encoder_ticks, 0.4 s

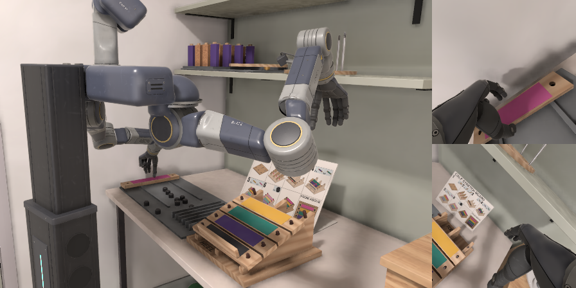R joints 82 91 -45 93 86 -98 10, 430 -425 453, 0 0 -100, 100 0 0, 96, tips 15 -12 123, 21 106 124, 4 106 125, -13 107 122, -28 104 102. L joints 44 64 -73 37 23 -68 80, 602 541 70, 0 3 -100, -24 -97 -3, 61, tips 15 -9 124, 24 -85 125, 7 -85 125, -10 -40 66, -22 -39 59. Torso joints 620. Base. Camera -504 -848 604, 74 64 -21, 66 -75 2
2978,3083,1535,3104,3030,929,2156,96,15,-12,123,21,106,124,4,106,125,-13,107,122,-28,104,102,2543,2776,1214,2472,2304,1272,2959,61,15,-9,124,24,-85,125,7,-85,125,-10,-40,66,-22,-39,59,620,0,0,2048

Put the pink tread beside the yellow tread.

2978,3083,1535,3104,3030,929,2156,96,15,-12,123,21,106,124,4,106,125,-13,107,122,-28,104,102,2529,2776,1217,2438,2301,1294,2961,61,15,-8,124,24,-84,125,7,-84,126,-10,-40,66,-21,-39,59,620,0,0,2048
